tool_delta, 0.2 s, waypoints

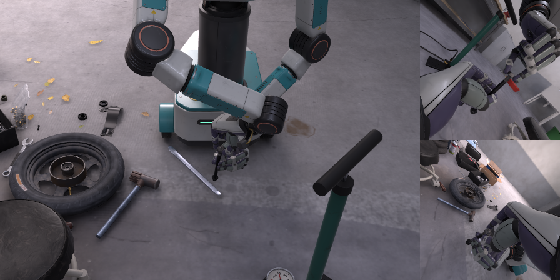R 64 883 995, -8 99 12, -77 -14 62, 0, tips 16 33 122, 16 63 122, 7 33 74, -8 29 67, -17 31 59. L 63 949 1007, -73 2 -68, -68 1 73, 6, tips 15 -36 122, 23 -59 122, 6 -56 123, -8 -29 64, -17 -31 56. Camera 1216, 3 65 76, 100 -4 0

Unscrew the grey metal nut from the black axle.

R500500500500500501501t500499499i500500500m500500501r500500500l500500501 L500501500500500500494t501490496i500503499m500506497r500500499l501500501
